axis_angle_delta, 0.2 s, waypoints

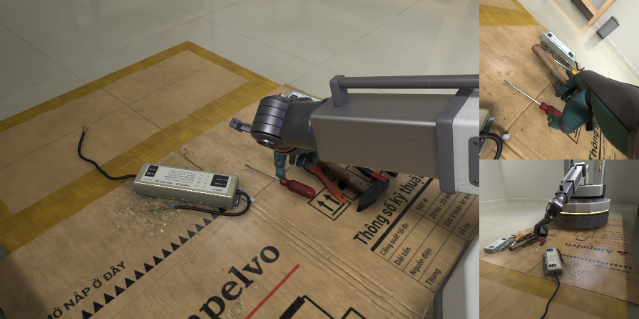R 660 -70 74, 0 1 -100, 16 -99 -1, 39, tips 16 21 121, 21 75 123, 4 76 122, -13 79 120, -27 80 106. Camera 325 434 655, 51 -53 -68, -72 -69 0

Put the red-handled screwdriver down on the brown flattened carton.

position: -0.9 -1.0 -0.1; rotation: -0.23 0.14 -0.96 1.5; gripper: 4.6; thumb: 0.0 -0.5 0.1; index: 0.0 0.3 0.0; middle: 0.0 0.2 0.0; ring: 0.0 0.0 0.0; little: 0.0 -0.1 0.1
